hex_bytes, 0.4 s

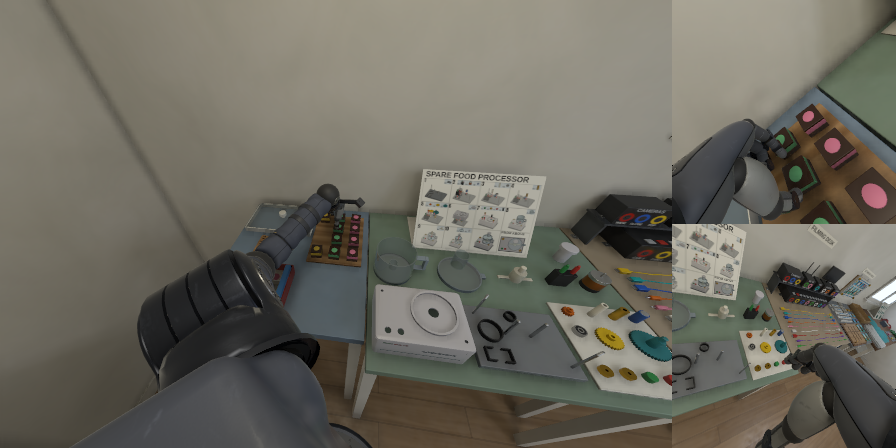R 489 307 78, 0 100 0, 81 0 59, 96, tips 15 -12 123, 21 106 124, 4 106 125, -13 107 122, -28 104 102. L 11 593 688, 0 100 0, -22 0 -98, 27, tips 15 -18 124, 15 -76 125, 6 -44 74, -10 -40 66, -21 -39 60. Base. Head 54 41. Camera 660, 0 66 75, 100 0 0

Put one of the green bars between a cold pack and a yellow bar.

8008008008008008000008008008008008008008008008008008008008008008007FE7F984D800800800B7A800800800800800800800800800800800800800800800800800800800800
